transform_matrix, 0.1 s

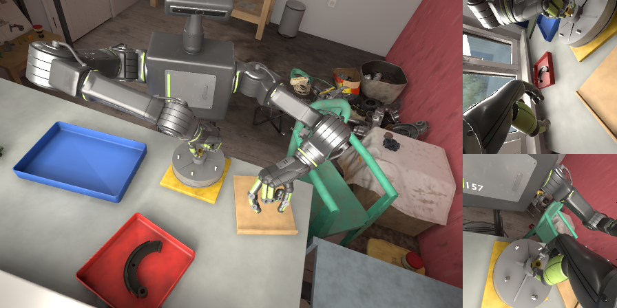R 331 46 116, 0 -1 -100, -66 75 0, 6, tips 16 32 124, 16 61 125, 6 45 63, -10 43 55, -22 42 51. L 540 213 173, 54 -1 -84, 2 100 0, 42, tips 15 -18 125, 24 -75 125, 7 -76 125, -10 -40 66, -22 -39 60. Base. Camera 853 12 733, -64 16 -76, 4 99 16
right matrix: -0.750 -0.661 -0.003 0.331 -0.661 0.750 -0.009 0.046 0.008 -0.005 -1.000 0.116; gripper: 0.006; thumb: 0.016 0.032 0.124; index: 0.016 0.061 0.125; middle: 0.006 0.045 0.063; ring: -0.010 0.043 0.055; little: -0.022 0.042 0.051
left matrix: -0.841 0.016 0.541 0.540 0.013 1.000 -0.008 0.213 -0.541 0.001 -0.841 0.173; gripper: 0.042; thumb: 0.015 -0.018 0.125; index: 0.024 -0.075 0.125; middle: 0.007 -0.076 0.125; ring: -0.010 -0.040 0.066; little: -0.022 -0.039 0.060
base: 0.000 0.000 0.000

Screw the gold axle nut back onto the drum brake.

right matrix: -0.878 -0.479 -0.005 0.331 -0.479 0.878 0.010 0.046 0.000 0.011 -1.000 0.117; gripper: 0.000; thumb: 0.018 0.045 0.120; index: 0.018 0.049 0.121
left matrix: -0.841 0.015 0.541 0.540 0.013 1.000 -0.007 0.213 -0.541 0.001 -0.841 0.173; little: -0.021 -0.039 0.060
